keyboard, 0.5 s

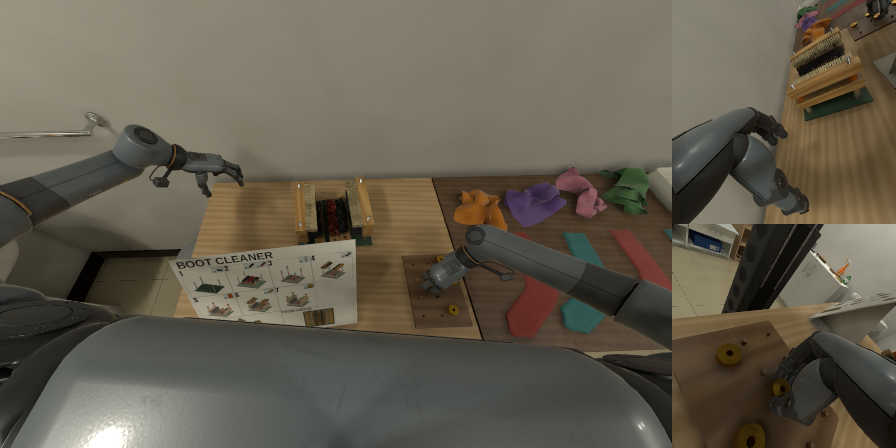R 310 716 189, -1 100 0, -89 0 -45, 20, tips 17 23 123, 25 61 124, 6 60 124, -13 40 64. L -346 550 450, 0 100 0, -85 0 -52, 82, tips 17 2 124, 28 -96 125, 6 -96 125, -13 -41 66. Base. Head 4 60. Camera 742, 0 87 50, 100 0 0

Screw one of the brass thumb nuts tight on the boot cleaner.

R> a36 r35 w14 q4 x15 thumb 1 4 -1 index 0 -2 0 middle 0 -2 -1 ring 0 0 -5
